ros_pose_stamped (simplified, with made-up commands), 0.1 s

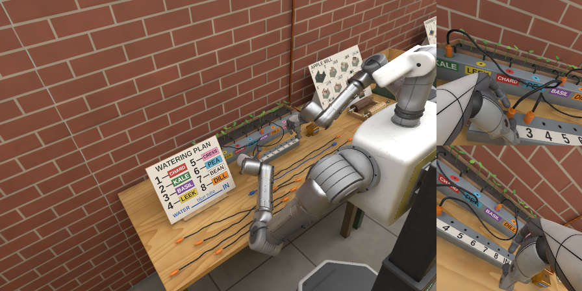R 602 -166 125, 0 -9 -100, 99 -13 1, 11, tips 16 31 122, 18 71 124, 7 47 79, -11 43 71. L 670 61 46, 20 -74 -64, -96 -29 4, 12, tips 16 -31 122, 18 -71 123, 7 -46 78, -11 -44 68. Base. Camera -228 740 1003, 70 -38 -60, -55 -83 -12
right_pose: {position: {x: 0.6023, y: -0.1659, z: 0.1246}, orientation: {x: 0.752, y: 0.658, z: -0.028, w: 0.033}}
right_gripper: {position: 0.0114}
right_thumb: {thumb_x: 0.0165, thumb_y: 0.0312, thumb_z: 0.1224}
right_index: {index_x: 0.0178, index_y: 0.0706, index_z: 0.1236}
right_middle: {middle_x: 0.0072, middle_y: 0.0470, middle_z: 0.0795}
right_ring: {ring_x: -0.0111, ring_y: 0.0433, ring_z: 0.0711}
left_pose: {position: {x: 0.6695, y: 0.0607, z: 0.0459}, orientation: {x: 0.733, y: -0.533, z: 0.327, w: 0.266}}
left_gripper: {position: 0.0117}
left_thumb: {thumb_x: 0.0164, thumb_y: -0.0306, thumb_z: 0.1222}
left_index: {index_x: 0.0183, index_y: -0.0707, index_z: 0.1232}
left_middle: {middle_x: 0.0070, middle_y: -0.0463, middle_z: 0.0783}
left_ring: {ring_x: -0.0109, ring_y: -0.0440, ring_z: 0.0676}
base: {forward: 0.0000, left: 0.0000, turn_left: 0.000}

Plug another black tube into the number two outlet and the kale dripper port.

right_pose: {position: {x: 0.6024, y: -0.1658, z: 0.1244}, orientation: {x: 0.752, y: 0.658, z: -0.028, w: 0.033}}
right_gripper: {position: 0.0118}
right_thumb: {thumb_x: 0.0168, thumb_y: 0.0310, thumb_z: 0.1225}
right_index: {index_x: 0.0185, index_y: 0.0698, index_z: 0.1236}
right_middle: {middle_x: 0.0071, middle_y: 0.0470, middle_z: 0.0797}
right_ring: {ring_x: -0.0111, ring_y: 0.0436, ring_z: 0.0704}
left_pose: {position: {x: 0.6693, y: 0.0634, z: 0.0549}, orientation: {x: 0.733, y: -0.533, z: 0.328, w: 0.267}}
left_thumb: {thumb_x: 0.0159, thumb_y: -0.0309, thumb_z: 0.1223}
left_index: {index_x: 0.0182, index_y: -0.0713, index_z: 0.1232}
left_middle: {middle_x: 0.0070, middle_y: -0.0474, middle_z: 0.0802}
left_ring: {ring_x: -0.0101, ring_y: -0.0430, ring_z: 0.0732}
base: {forward: 0.0002, left: 0.0000, turn_left: 0.000}
